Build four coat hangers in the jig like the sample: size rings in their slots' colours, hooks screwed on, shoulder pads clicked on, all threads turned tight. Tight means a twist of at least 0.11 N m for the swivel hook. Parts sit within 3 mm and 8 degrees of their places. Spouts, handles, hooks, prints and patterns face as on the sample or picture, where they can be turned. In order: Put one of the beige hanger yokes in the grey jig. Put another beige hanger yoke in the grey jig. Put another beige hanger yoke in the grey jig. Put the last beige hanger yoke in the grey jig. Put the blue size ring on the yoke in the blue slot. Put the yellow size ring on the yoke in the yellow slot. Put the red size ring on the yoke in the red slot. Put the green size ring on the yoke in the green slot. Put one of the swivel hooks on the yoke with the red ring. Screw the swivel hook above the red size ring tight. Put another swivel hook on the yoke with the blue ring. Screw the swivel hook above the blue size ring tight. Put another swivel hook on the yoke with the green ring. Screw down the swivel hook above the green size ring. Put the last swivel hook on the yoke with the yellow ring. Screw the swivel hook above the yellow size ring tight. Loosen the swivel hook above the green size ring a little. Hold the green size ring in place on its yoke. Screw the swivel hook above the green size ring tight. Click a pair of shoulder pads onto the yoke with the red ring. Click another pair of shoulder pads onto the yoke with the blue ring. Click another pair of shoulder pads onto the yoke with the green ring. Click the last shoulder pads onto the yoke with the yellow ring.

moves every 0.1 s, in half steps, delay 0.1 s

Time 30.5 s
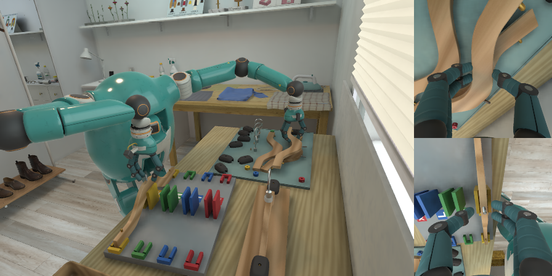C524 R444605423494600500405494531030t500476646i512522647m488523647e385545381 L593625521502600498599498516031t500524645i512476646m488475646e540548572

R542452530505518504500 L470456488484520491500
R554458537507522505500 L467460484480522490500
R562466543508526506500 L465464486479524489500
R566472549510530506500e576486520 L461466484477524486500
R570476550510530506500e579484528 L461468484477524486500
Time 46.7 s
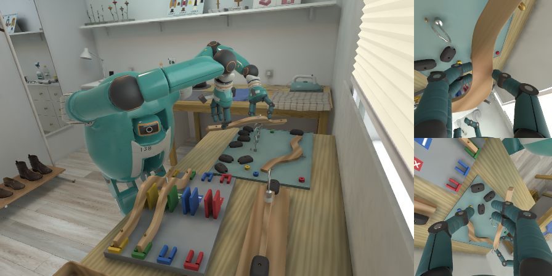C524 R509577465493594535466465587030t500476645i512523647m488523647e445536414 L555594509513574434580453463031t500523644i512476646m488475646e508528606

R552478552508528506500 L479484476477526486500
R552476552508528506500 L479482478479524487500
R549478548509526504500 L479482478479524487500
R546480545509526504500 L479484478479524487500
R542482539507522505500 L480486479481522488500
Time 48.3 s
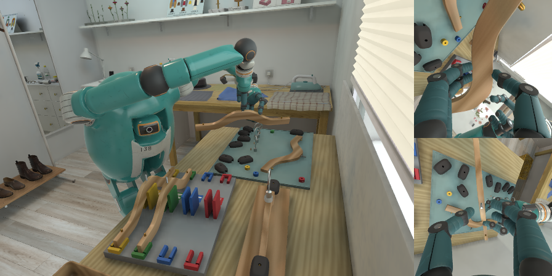C524 R530568486501588547504453588030t500476645i512523647m488523647e458534443 L545586498497547412553426459031t500523644i512476646m488475646e508539611

R500514504499498497500
R501524509497498497500 Lt500464481i500532486m500533485
R501530513497496497500
R500532515
R500530515t500504500i500495500m500495500
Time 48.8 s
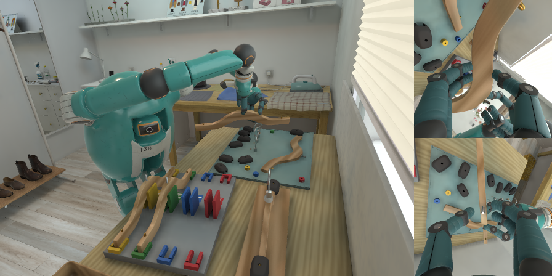C524 R530574488503589546500454589030t500476645i512523647m488523647e458536441 L545586498497547412553426459031t500523644i512476646m488475646e508539611

R500522511t500505500i500494500
R500514506t500505500i500494500m500494500
Rt500505500i500494500m500494500
Rt500505500i500494500m500494500
Rt500505500i500494500m500494500
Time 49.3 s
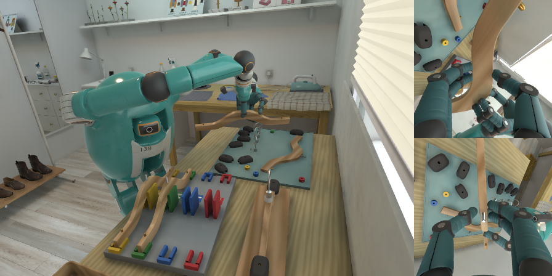C524 R530578490503589546500454589016t500482645i512515647m488516647e459539441 L545586498497547412553426459031t500523644i512476646m488475646e508539611

Rt500505500i500493499m500494499
Rt500501500i500498499m500498499
Rt500515493i500487494m500488495
Rt500529483i500477488m500478489
Rt500537474i500470482m500470483
Rt500535476 Lt500472488i500525491m500526491
Ri500470483 Lt500490497i500509498m500509498
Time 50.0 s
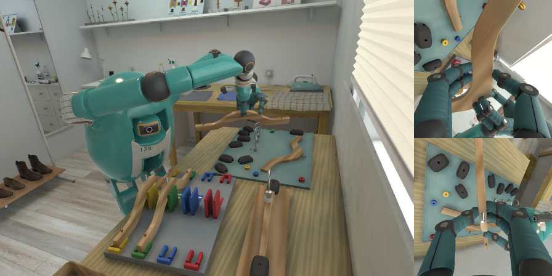C524 R530578490503589546500454589008t500487644i512511646m488512646e459539441 L545586498497547412553426459031t500524644i512476646m488475646e508539611

Lt500501500i500499500m500499500
Lt500502500i500498500m500498500
Lt500503500i500497500m500497500
Lt500503500i500497500m500497500
Lt500508501i500493500m500494500
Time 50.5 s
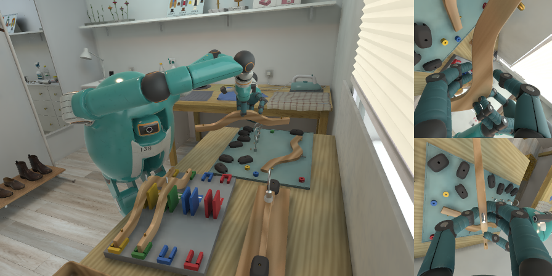C524 R530578490502589546500454589007t500487644i512511646m488512646e459539441 L545586498497547412553426459037t500527645i512473647m488472647e508539611

hold
hold
hold
L499500502t500501500
L500498506
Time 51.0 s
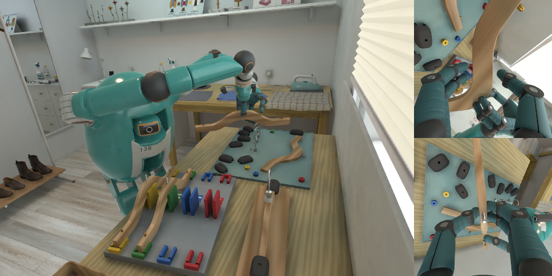C524 R530578490503589546500454589007t500488644i512511646m488512646e459539441 L545586499497547412553426459051t500534646i512466647m488467647e508539611

L502494512
L502490520502498501500
R500500500 L504488528504498502500
R499500497501498498500 L512490529507494503500e483500510
R498500495499496497500 L520496525511490505500
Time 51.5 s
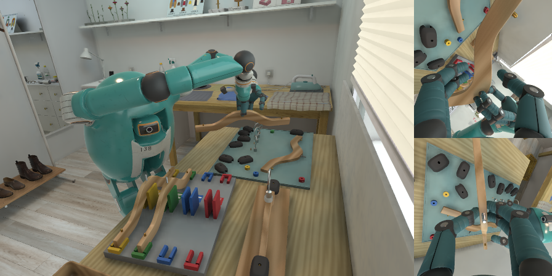C524 R530578490503589546500454589007t500488644i512511646m488512646e459539441 L546584504498549413554427458051t500535646i512466647m488466647e505539613

R492498484496492498500 L529502518516486509500
R481496473496486498500 L536510513521482511500
R471496456494480498500 L540514508523480512500
R463496442492474494500 L543518505524480510500
R457496435490470494500 L543518505526478511500
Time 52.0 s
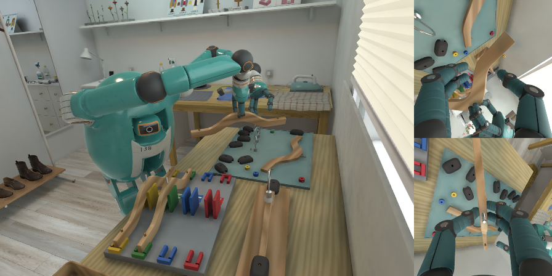C524 R525578482499591542487458590007t500488644i512511646m488512646e457538435 L556587508506564423567441455051t500535646i512466647m488466647e506534610

R455494432489468495500 L543518505525478512500
R455494432489466495500 L542518504525478512500
R455494432489466495500 L542518504525478512500
R455494432489466495500 L543518505526478511500
R455494432489466495500 L545520506526478511500
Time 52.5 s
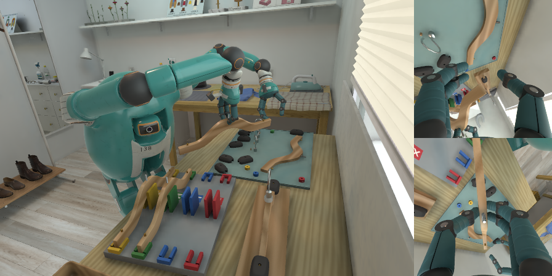C524 R513577463492595531458469585007t500488644i512511646m488512646e449535421 L568592510511582443581460458051t500535646i512466647m488466647e515532602

R455498432491468496500 L543526505525478512500
R455502432491468496500 L543534505525478512500
R455508432490466494500 L543544505526478511500
R454516433490466494500 L543550505524478510500
R454528433489468495500 L542556504524480510500
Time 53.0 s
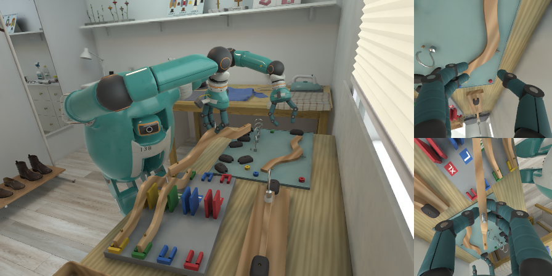C524 R500578444489598518431479570007t500488644i512511646m488512646e439534408 L580602512510594467593479468051t500535646i512466647m488466647e528537591

R454538433489468495500t500533478i500469482m500470483 L543560505526480511500
R454544433489468495500 L543562505526478511500
R454548433489468495500 L542560504526478511500
R456554434489468495500 L537552504522482509500
R458558439491470496500 L531544504519486508500
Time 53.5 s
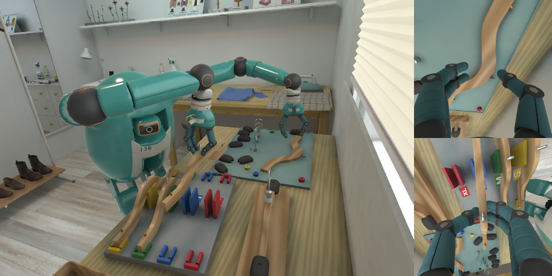C524 R487590425490599505412489547007t500488644i512511646m488512646e425539395 L592618514503600491599496484051t500535646i512466647m488466647e539547575

R463556448493474497500 L520530504513490505500
R470550457493478495500 L513518501507494503500
R480534470495486496500 L506508500
R488520482496492498500
R495510491
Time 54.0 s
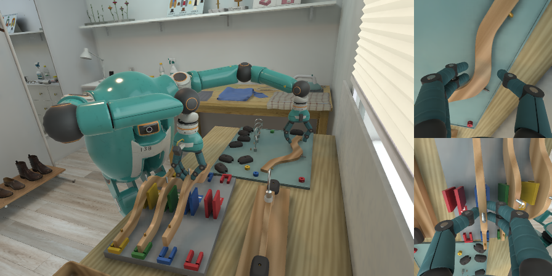C524 R479602413493600497404494529007t500488644i512511646m488512646e414545388 L596624514499600500600500491051t500535646i512466647m488466647e543553565

hold
R500498500500500500500
hold
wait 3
R500500500 L500502500
R498502499499502502500 L500504500
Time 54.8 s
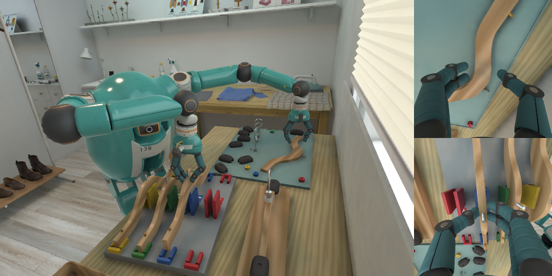C524 R479603412493600496404494528007t500488644i512511646m488512646e413546387 L596624515500600500600500490051t500535646i512466647m488466647e543553566

R498504499 L502506501
R498504499501502503500 L502510501
R499506502501502503500 L500512500
R499508502499502502500 L500512500
R500508500 L500510500
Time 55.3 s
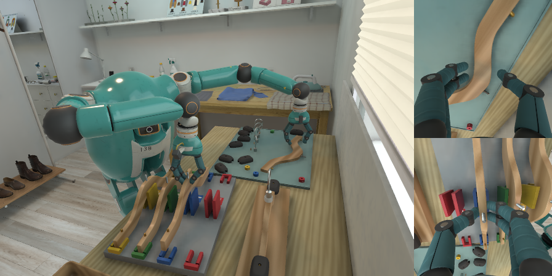C524 R478605412491600496405493530007t500488644i512511646m488512646e413546387 L596627515500600500600500490051t500535646i512466647m488466647e543554565

R500508500 L500510500501502498500
R500508500 L500510500
R499508502 L500510500
R500508504 L500510500
R502508505 L500508500
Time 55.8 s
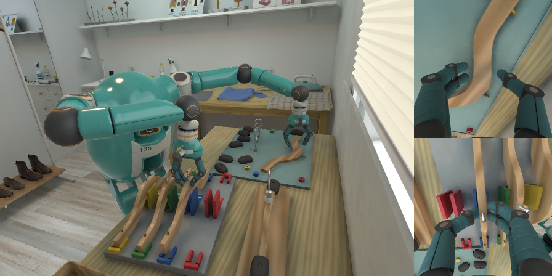C524 R478607412491600496405493530007t500488644i512511646m488512646e414548387 L596630515500600500599500490051t500535646i512466647m488466647e543555565

R501506503503500499500 L499508502
R500506500 L499508502
R499508497504500500500 L500508500
R499508497504500500500 L500508500
R499508497504500500500 L500508500
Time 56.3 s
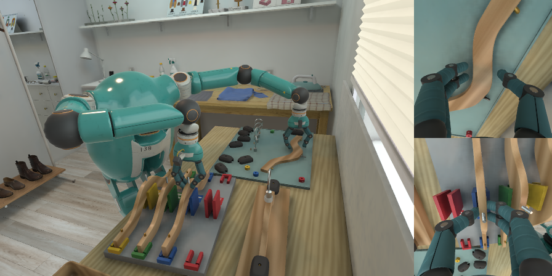C524 R478610413491600499405492530007t500488644i512511646m488512646e413549387 L596632515500600500599500490051t500535646i512466647m488466647e543556565

R499508497503500499500 L500506500
R499508497503500499500t500533479m500469482 L502504501
hold
hold
R500500500
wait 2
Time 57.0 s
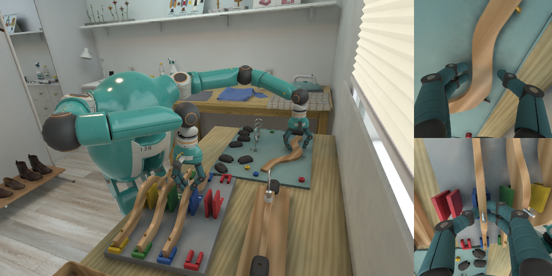C524 R478611412492600501405492530007t500488644i512511646m488512646e412550386 L596633515500600500599500490051t500535646i512466647m488466647e543557565

R500500500
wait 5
Rt500521489i500480490m500480490 L498504499499500502500t500495500i500505500m500506500
Rt500504499i500496499m500496499 L498508499
Rt500499500i500501500m500501500 Lt500495500i500505500m500506500
Rt500498500i500502500m500502500 Lt500495500i500505500m500506500
Rt500497500i500503500m500503500 Lt500495500i500505500m500506500
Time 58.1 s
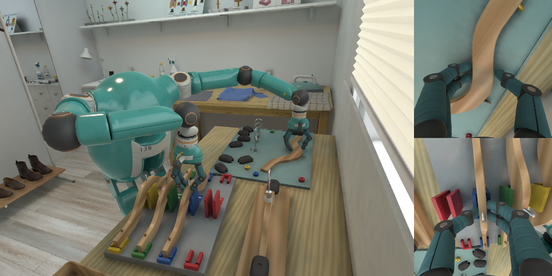C524 R478611412492600501405492530010t500486645i512513647m488513647e412550386 L596634515500600500599500490042t500530646i512470647m488472647e543557564

Rt500494500i500508500m500507500 Lt500495500i500505500m500506500
Rt500492501m500507500 Lt500499500i500505500m500501500
Rt500495501 Li500505500m500500499
Lt500490497i500506498m500508497
Lt500474490i500517494m500521493
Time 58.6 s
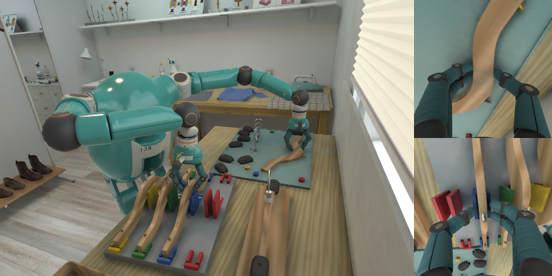C524 R478611412492600501405492530026t500478645i512521647m488521647e412550386 L596634515500600500599500490036t500528646i512476647m488474647e543557564

Lt500462481i500527489m500530488
Lt500460478i500530487m500533486
R500498500t500498500i500501500m500501500
R501492503 L500494500
R504484506500502500500m500501500 L498486499t500462479i500531486
R508470512502506501500 L496470498498502499500
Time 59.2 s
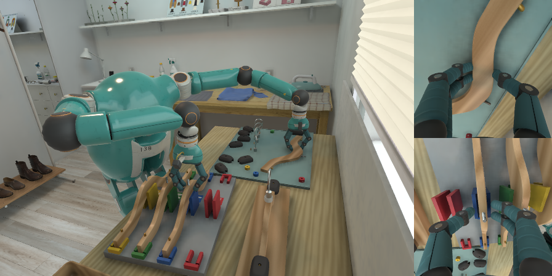C524 R478610412492600501405492530029t500476646i512522647m488522647e412550386 L596634515499600500599501490031t500524645i512477646m488476646e543557564

R513458521504510502500 L494456498496504498500
R524450531505516504500 L486440497491506496500
R531450541507522505500 L479430494487510495500
R535458551508526506500 L471426492483514493500
R539466557508528506500 L463432489480518492500
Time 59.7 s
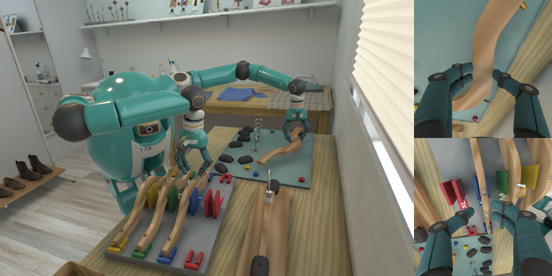C524 R483599419490599506409489541030t500476646i512522647m488523647e419545390 L593621514503600494599496485031t500524644i512476646m488476647e541550571

R543470559508530506500 L459444490476520490500
R543472559508530506500 L457456489476520490500
R543474559508530506500 L457466489476520490500
R541474558508530506500 L457472489473520491500
R540474560510530506500 L455476488473522491500
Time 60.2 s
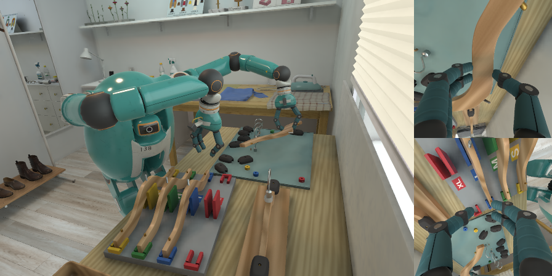C524 R495590436488598517425480563030t500476646i512522647m488523647e432542399 L582607510510596472593482470031t500524644i512476646m488475647e532541586

R542474561510530506500 L455476488474522489500
R543474559508530506500 L457476489474520489500
R543474559508530506500 L457478489474520489500
R543474559508530506500 L457478489474522489500
R543474559508532506500 L457478489474522489500
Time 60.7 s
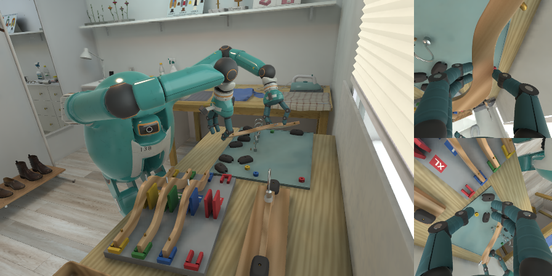C524 R506583453489595528448470580030t500476646i512522647m488523647e443540411 L570600506511584447583463459031t500524644i512476646m488475647e522533597

R542474561508532506500 L457478489476522490500
R540474560508530506500 L456478486476522490500
R540474560508530506500 L456476486474522489500
R541474558508530506500 L458476487474522489500t500463481m500534485e477512525
R541476558508530506500 L457478489474522489500
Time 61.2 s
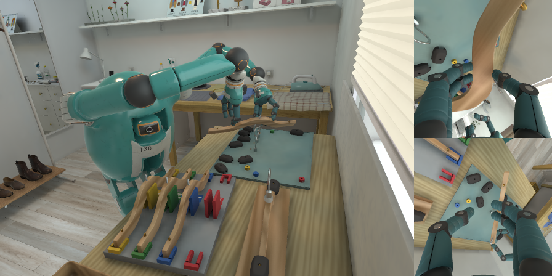C524 R518576469494592538475461589030t500476646i512522647m488523647e452537425 L558593502507568427569444455031t500524644i512476646m488475647e513530603

R541476558509528504500 L460478488476520490500
R536478549509526504500 L463482489480518492500
R529482540507522503500 L470486490481516492500
R519488527504514502500 L479488494487512495500
R512492518502508501500 L486492497493508497500
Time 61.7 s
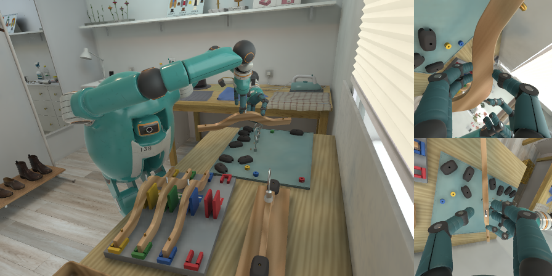C524 R528570484500589546499454589030t500476646i512522647m488523647e457535439 L547588499499551414556429457031t500524644i512477646m488476647e509535608

hold
hold
R500500500500500500500
R500500500
hold
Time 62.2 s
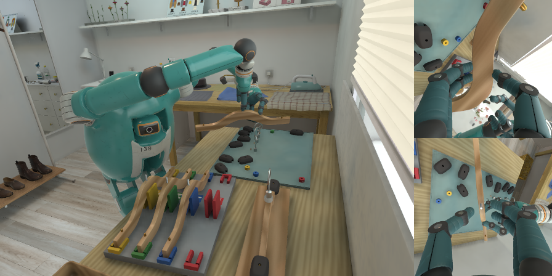C524 R530569486502588547503453588030t500476646i512522647m488523647e458535442 L546587498497548412553426458031t500524644i512477646m488475647e509536609

hold
hold
R499506502
R500516504499498497500
R503526510498498495500
R502534512498498495500
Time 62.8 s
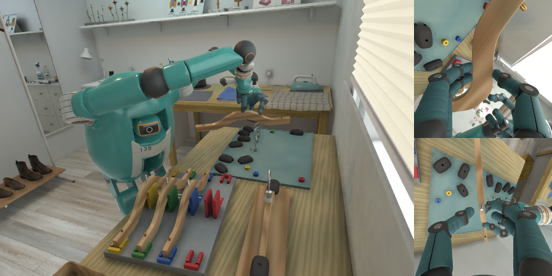C524 R530571487503588547502453588030t500476646i512522647m488523647e458536441 L546587498497548412553426458031t500524644i512477646m488475647e509536609

R501534513499498497500
R501530513t500504500i500494500m500495500
R501522513t500505500
R501514509t500505500i500494500m500494500
Rt500505500i500493499m500494500
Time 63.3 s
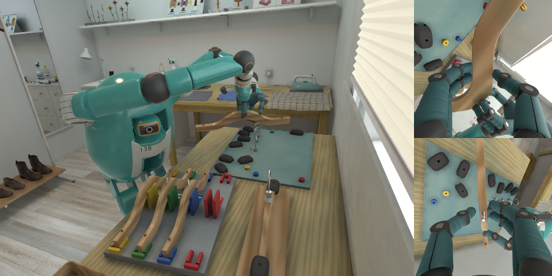C524 R531579490504589546500454589022t500479646i512518647m488519647e459539440 L546587498497548412553426458031t500524644i512477646m488475647e509536609

R500502500t500505500i500494500m500494500
Rt500505500i500494500m500494500
Rt500505500i500497500m500494500
Rt500507498i500494498m500494498
Rt500521489i500482491m500483492
Rt500533479i500472485m500473485
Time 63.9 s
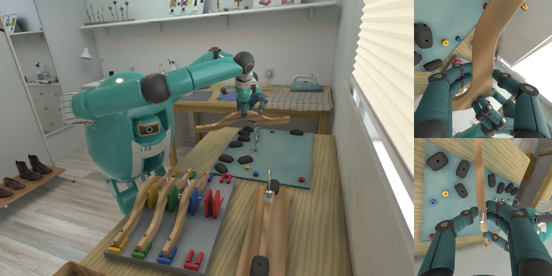C524 R531579491504589546500454589011t500485646i512512648m488513648e459540440 L546587498497548412553426458031t500524644i512477646m488475647e509536609

Rt500536475i500470482m500470482
Ri500469482 L500500500500500500500t500471487i500525490m500526490
Rt500535476m500470483 Lt500490497i500509498m500509498
R500500500498500499500 L499500502t500501500i500499500m500499500
Lt500502500i500498500m500498500
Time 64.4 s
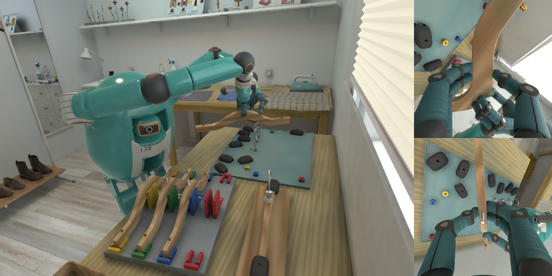C524 R531579491504589546500454589007t500487645i512511646m488511646e459540440 L546587498497548412553426458032t500524645i512476647m488475647e509536609

Lt500503500i500497500m500497500
Lt500503500i500497500m500497500
Lt500509500i500492499m500493499
Lt500507501i500493500
Li500495500
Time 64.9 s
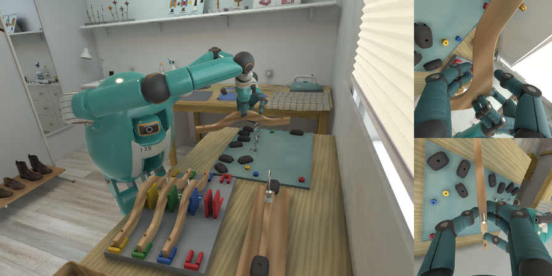C524 R531579490504589545500455589007t500487644i512511646m488511647e459540440 L545587498497548412553426458043t500530645i512471647m488470647e509536609

hold
hold
hold
L500496506
L499492513
L502488522
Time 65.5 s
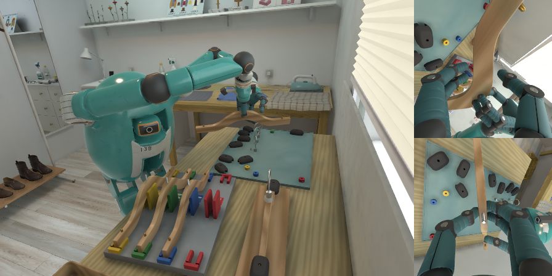C524 R531579491504589545500455589007t500487644i512511646m488511647e459540440 L545586499497548412553426458052t500535646i512466647m488466646e508536609

R498498499 L502482533
L500478541
R498498495500498500500 L503476546
R493498484498492499500 L501476544
R488498471496486498500 L502478538
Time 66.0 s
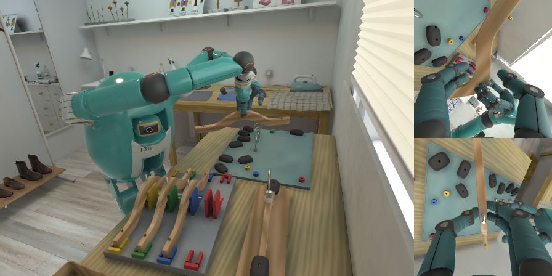C524 R530579490503589545498455589007t500487644i512511646m488511646e459539440 L546581510497548412553426458052t500535646i512466647m488466646e500535614

R482498454495480496500 L500486526
R478498439492474494500 L500492515
R472496430489470495500 L501496507
R469496427489468495500
R469496427489466495500
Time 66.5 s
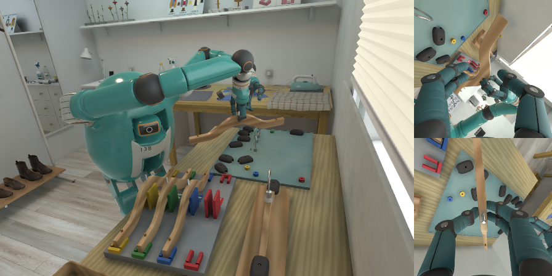C524 R524578474497592538476462589007t500487644i512511646m488511647e456538432 L546578515497548412553426458052t500535646i512466647m488466646e495535616

R470496425489466495500
R468496424489466495500 L499502497
R468496424489466495500 L500504494503500499500t500495500i500504500m500504500
R470496425489466495500t500534477m500469482 L499514482511498500500i500505500m500505500
R469498427489466495500 L498524469517498501500t500495500i500505500
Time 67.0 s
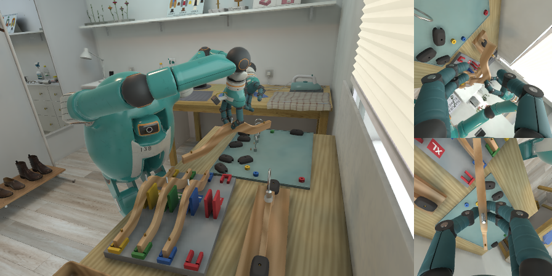C524 R515577454491596526447473580007t500487644i512511646m488511647e450537422 L546578514497549413553427457048t500533646i512468647m488467646e495535616

R469504427490466494500 L498538452526496500500t500495500i500505500m500505500
R471512430490468494500 L497550438535496499500i500504500m500504500e566472449
R471522430489468495500 L497558429541496500500t500496499i500503499m500502500e584484437
R472530432489468495500 L494560424541494500500t500499500i500502500m500502500
R472540432489470495500 L493562422543494500500
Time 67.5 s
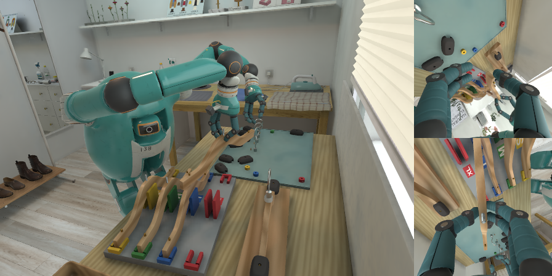C524 R507581433489598513423483561007t500487644i512511646m488511646e442536411 L545592499499574432554443438036t500527645i512474646m488473646e511529605

R471550430489470495500 L495562422543492500500
R471558430489468495500 L498562421543490500500
R471560434489468495500 L494562420544490499500
R474556442491474496500 L490564418544492499500e571576348
R477548450493478495500 L489564422545494501500e548558340
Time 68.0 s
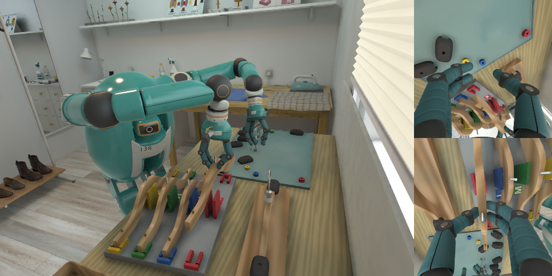C524 R499596414491600500408492537007t500487644i512511646m488511646e432542399 L543610478501595468559473424036t500527646i512475647m488474646e539548576

R484536465495484496500 L487558432540496503500
R489524478496490498500 L487550443533496503500
R497508492 L493534460523496501500
L495522476513498499500
L496510490506500500500
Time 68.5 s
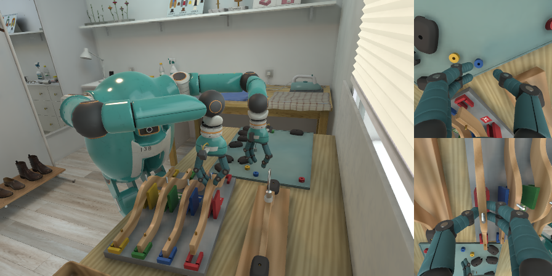C524 R496603407493600496404494527007t500487644i512511646m488511646e427546394 L541623464500600498562499422036t500527646i512475647m488474646e546560540

L499504497
hold
hold
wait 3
R500500500
R498504499500502500500
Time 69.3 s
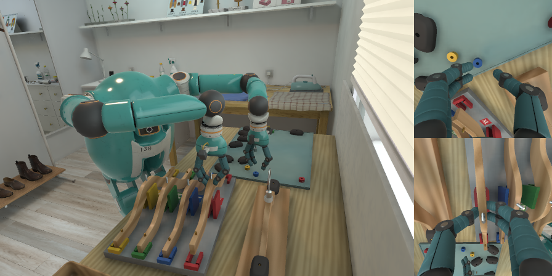C524 R496603407493600496404494528007t500487644i512511646m488511646e427546394 L541624463500600500562500422036t500527646i512475647m488474646e545561537

R498508499501504498500
R498508499
R498508499498502499500
R500510500
R502510501500500500500
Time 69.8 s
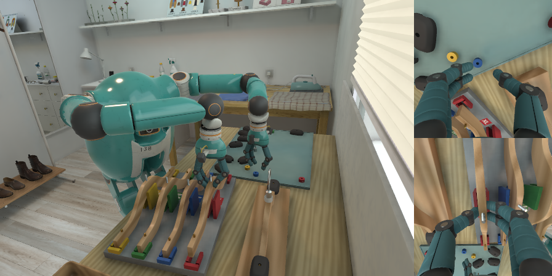C524 R496606407494600495405495530007t500487644i512511646m488511646e426547394 L541624463500600500562500422036t500527646i512475647m488474646e545561537

R501510503
R501508503
R500508504
R500508504503500499500
R500510500
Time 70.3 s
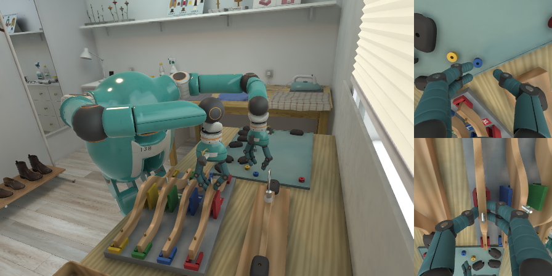C524 R496608408494600496405495530007t500487644i512511646m488511646e427549394 L541624463500600500562500422036t500527646i512475647m488474646e545561537

R499508497504500500500
R498508495505500498500
R500508496
R499508497503500499500
R498506499
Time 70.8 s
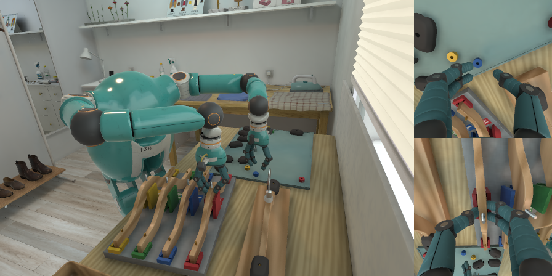C524 R496611407495600499405496530007t500487644i512511646m488511646e425551393 L541624463500600500562500422036t500527646i512475647m488474646e545561537

hold
hold
R500504500t500520490i500481492m500481491 L495504507t500499500i500501500
Rt500502499i500498499m500498499 L493510512t500495499i500503499m500503500
R500500500t500499500i500501500m500501500 L495522513t500496500i500503500
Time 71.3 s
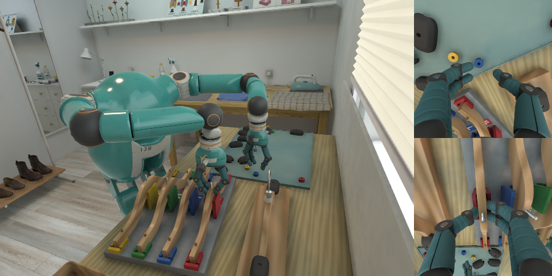C524 R496611407495600500405496530008t500487644i512511647m488512647e425551393 L540625464500600500562500422035t500526646i512475647m488474646e545561538

R500496500t500498500i500503500m500503500 L494534508t500497499i500503500m500502500
R500484500t500497500i500503500m500503500 L498536504t500493498i500506499m500505499
R499472497t500493500i500508500m500508500 L500534500t500498500i500501500m500501500
R495462491t500493500 L500522500t500502501m500501501
R487460484t500496501 L500512500t500499501i500503501m500502501
